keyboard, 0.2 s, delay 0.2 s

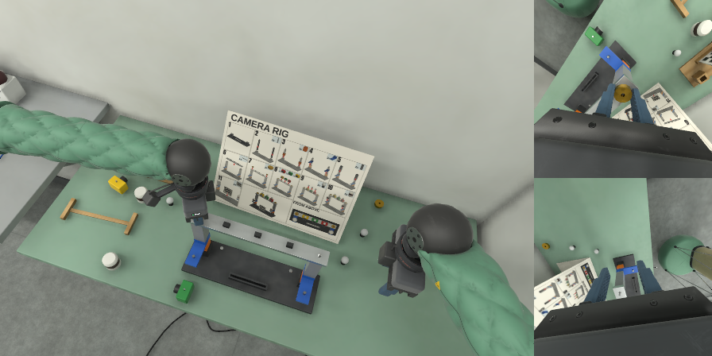R 289 661 214, 0 100 0, -29 0 -96, 48. L -109 741 379, 0 100 0, -23 0 97, 28. Base. Camera 978, 6 83 55, 100 -8 0

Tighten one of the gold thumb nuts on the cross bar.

L> z11
